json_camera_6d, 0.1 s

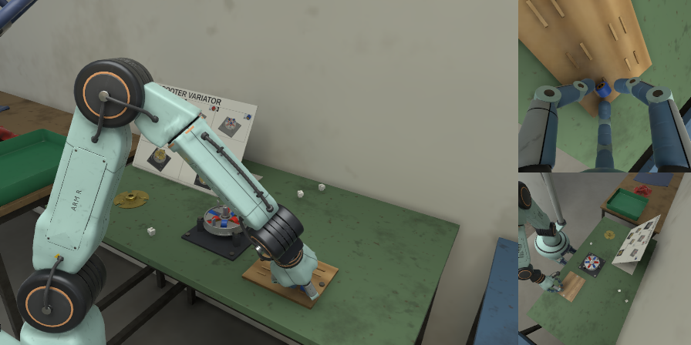R 97 242 933, 27 56 78, 96 -17 -21, 29, tips 0 -23 147, 20 11 146, -20 11 147. Base. Camera 1523, 2 -88 -47
{"arm": {"position": [0.097, 0.242, 0.933], "rotation": [-0.014, -0.812, 0.583, 0.962, -0.169, -0.212], "gripper": 0.029, "thumb": [0.000, -0.023, 0.147], "index": [0.020, 0.011, 0.146], "middle": [-0.020, 0.011, 0.147]}, "base": [0.000, 0.000, 0.000]}

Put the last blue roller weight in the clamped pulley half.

{"arm": {"position": [0.099, 0.246, 0.938], "rotation": [-0.015, -0.812, 0.583, 0.962, -0.171, -0.213], "gripper": 0.029, "thumb": [0.000, -0.023, 0.147], "index": [0.019, 0.011, 0.147], "middle": [-0.020, 0.011, 0.147]}, "base": [0.000, 0.000, 0.000]}
